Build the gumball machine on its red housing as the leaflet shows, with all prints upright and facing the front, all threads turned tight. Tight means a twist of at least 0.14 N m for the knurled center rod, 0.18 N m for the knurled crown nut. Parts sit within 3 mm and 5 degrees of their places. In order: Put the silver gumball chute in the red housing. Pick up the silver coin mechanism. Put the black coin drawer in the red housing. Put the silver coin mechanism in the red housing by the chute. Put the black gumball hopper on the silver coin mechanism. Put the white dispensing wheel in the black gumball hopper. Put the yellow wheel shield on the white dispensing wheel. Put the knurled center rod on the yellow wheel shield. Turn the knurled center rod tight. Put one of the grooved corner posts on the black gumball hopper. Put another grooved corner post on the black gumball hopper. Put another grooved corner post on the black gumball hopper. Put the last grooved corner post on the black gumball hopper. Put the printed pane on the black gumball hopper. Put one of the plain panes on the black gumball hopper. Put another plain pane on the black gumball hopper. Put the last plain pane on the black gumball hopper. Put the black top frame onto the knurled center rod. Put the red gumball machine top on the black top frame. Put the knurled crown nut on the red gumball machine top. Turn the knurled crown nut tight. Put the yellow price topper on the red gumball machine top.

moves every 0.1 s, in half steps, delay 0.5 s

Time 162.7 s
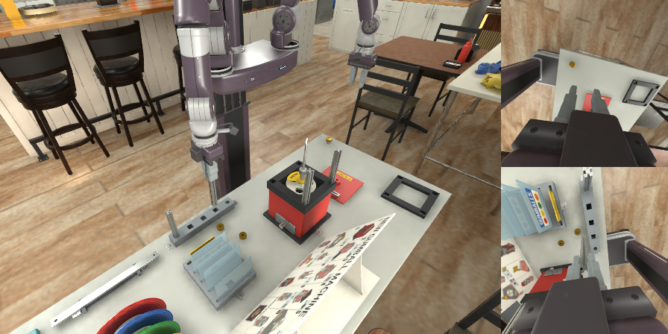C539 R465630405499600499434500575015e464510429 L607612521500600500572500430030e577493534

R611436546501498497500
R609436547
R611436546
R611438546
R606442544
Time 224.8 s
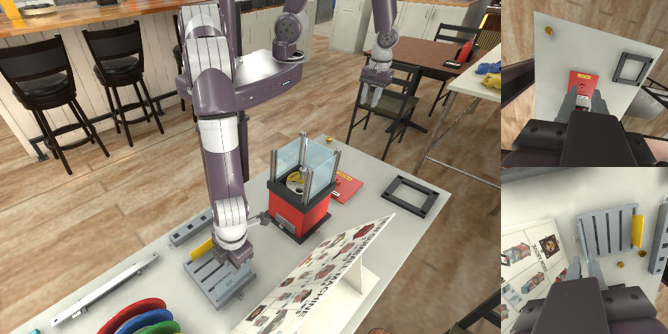C539 R481653341496600504434495575017e477536374 L605612478500600500571500430030e574493491

R499528503497500499500
R499532503
R498532505
R497530503
R499526503
R499514503
hold
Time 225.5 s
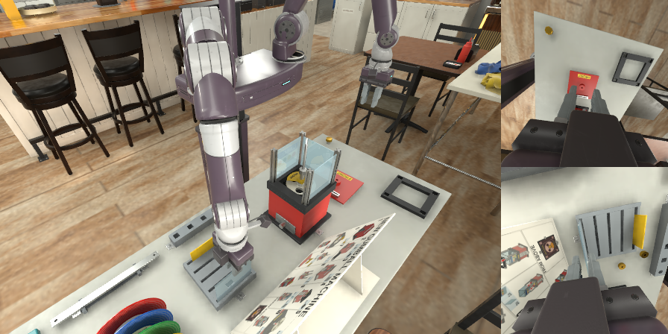C539 R481657341497600503434495575017e477540373 L605612478500600500571500430030e574493491

hold
R501498502500500500483
hold
hold
hold
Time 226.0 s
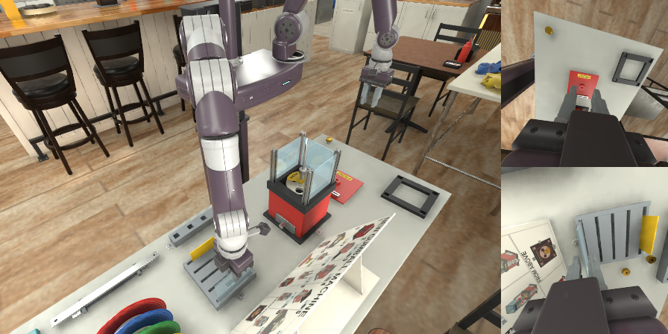C539 R481664341497600503434495575017e477545373 L605612478500600500571500430030e574493491

hold
hold
hold
hold
R500498500
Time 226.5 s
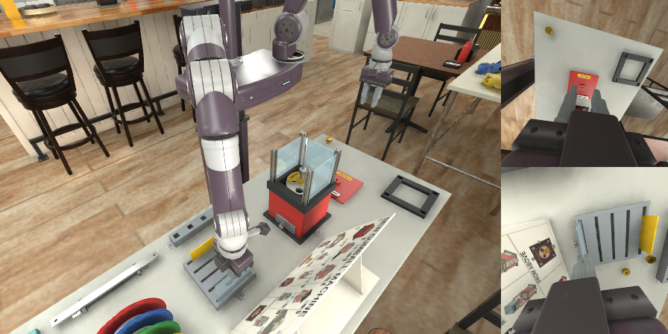C539 R481663341496600504434495575002e477545373 L605612478500600500571500430030e575493491

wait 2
R502472499499498498500
R505444502499496496500
R515420518499484496500
R528408536500470494500
R540404556500460496500
R544404567501452497500
R547404570502448499500
R547404570502448499500
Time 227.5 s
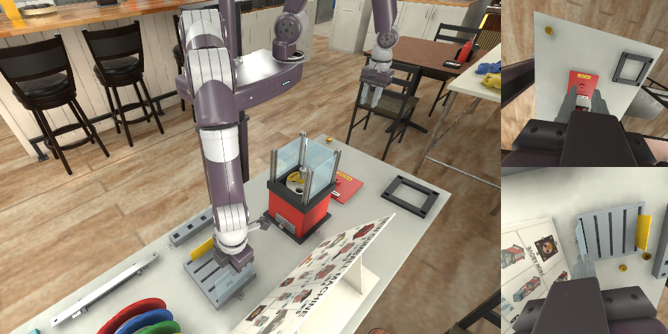C539 R482654342498600503430497571002e478536374 L605612478500600500571500430030e575493491

R548404572502446499500
R546406572501446497500
R545404571501446497500
R545404571502448499500
R547406570502448499500
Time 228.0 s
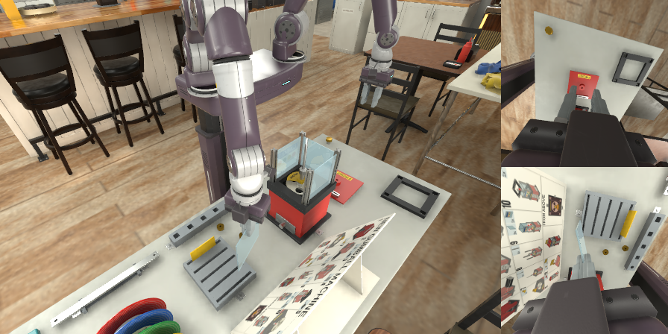C539 R494629357499600501407499537002e484510388 L605612478500600500571500430030e575493491

R547406570502446499500
R545404571502446499500
R545404571502448499500
R545408569502448499500
R543414565502450499500
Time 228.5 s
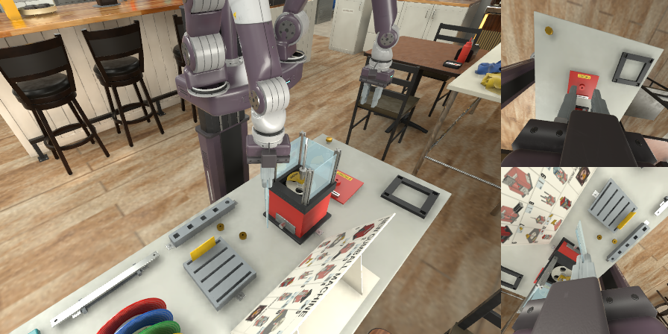C539 R506605375500600499400500491002e486490409 L605612478500600500571500430030e575493491

R536444557503456501500
R527478545503466501500
R516512526502480499500
R506530511
R499526503
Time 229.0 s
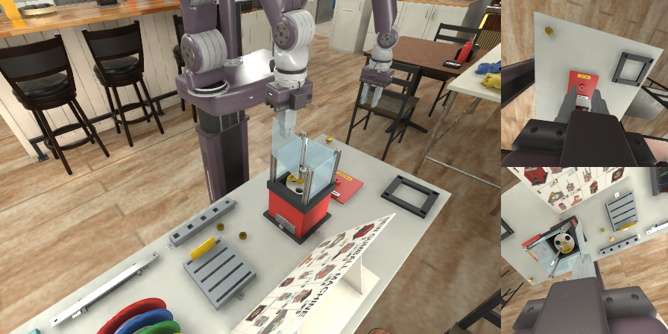C539 R517583391500600499413500450002e482480426 L605612478500600500571500430030e575493491

hold
hold
hold
hold
hold
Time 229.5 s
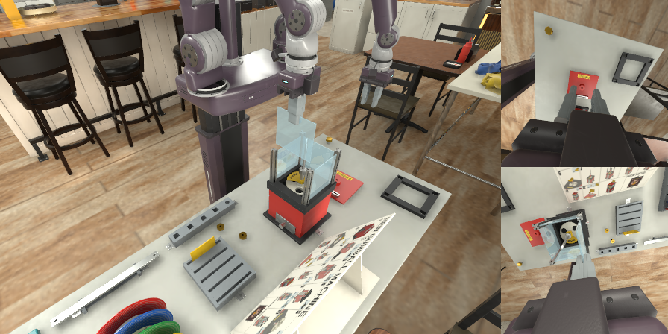C539 R523583398500600500425500434002e483479431 L605612478500600500571500430030e575493491

hold
hold
hold
R496500501
hold
